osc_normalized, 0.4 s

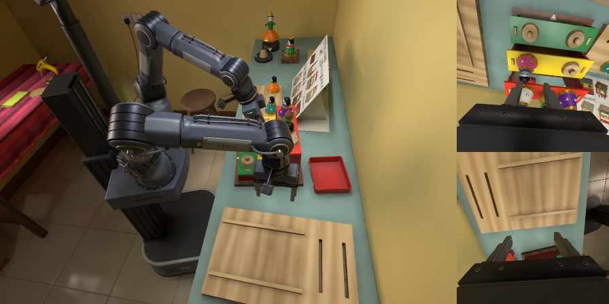R 469 -409 1022, 0 1 -100, -93 36 0, 86. L 486 -135 1050, 33 -5 -94, 16 99 0, 42. Base. Camera 361 -833 1670, -1 69 -72, 99 -11 -12

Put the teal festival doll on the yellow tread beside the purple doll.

[0.000, 0.000, 0.000, 0.000, 0.000, 0.000, -0.57, 0.136, 0.523, -0.116, 0.000, -0.001, 0.233, 0.23, 0.000, 0.000, 0.000]
